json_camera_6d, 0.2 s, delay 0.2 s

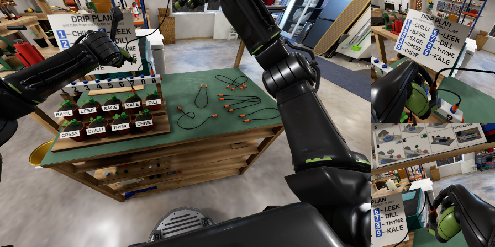R -40 -444 462, -74 5 67, 27 -89 37, 2, tips 18 34 106, 19 56 108, 7 45 63, -10 43 56, -22 41 51. L -235 -275 537, 35 -9 93, 85 45 -27, 3, tips 18 -33 107, 19 -56 108, 7 -45 62, -10 -43 56, -22 -42 50. Base. Camera 494, 0 -67 -74
{"right": {"position": [-0.040, -0.444, 0.462], "rotation": [-0.617, -0.455, -0.642, 0.271, -0.889, 0.370], "gripper": 0.002, "thumb": [0.018, 0.034, 0.106], "index": [0.019, 0.056, 0.108], "middle": [0.007, 0.045, 0.063], "ring": [-0.010, 0.043, 0.056], "little": [-0.022, 0.041, 0.051]}, "left": {"position": [-0.235, -0.275, 0.537], "rotation": [0.394, -0.890, -0.230, 0.851, 0.448, -0.275], "gripper": 0.003, "thumb": [0.018, -0.033, 0.107], "index": [0.019, -0.056, 0.108], "middle": [0.007, -0.045, 0.062], "ring": [-0.010, -0.043, 0.056], "little": [-0.022, -0.042, 0.050]}, "base": [0.000, 0.000, 0.000]}

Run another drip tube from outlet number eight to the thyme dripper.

{"right": {"position": [-0.041, -0.444, 0.462], "rotation": [-0.617, -0.455, -0.642, 0.271, -0.889, 0.369], "gripper": 0.000, "thumb": [0.018, 0.039, 0.103], "index": [0.020, 0.048, 0.104], "middle": [0.007, 0.045, 0.063], "ring": [-0.010, 0.042, 0.056], "little": [-0.021, 0.041, 0.052]}, "left": {"position": [-0.240, -0.253, 0.599], "rotation": [0.328, -0.928, -0.179, 0.867, 0.370, -0.333], "gripper": 0.000, "thumb": [0.018, -0.039, 0.104], "index": [0.020, -0.046, 0.101], "middle": [0.007, -0.045, 0.063], "ring": [-0.010, -0.043, 0.056], "little": [-0.022, -0.042, 0.050]}, "base": [0.000, 0.000, 0.000]}
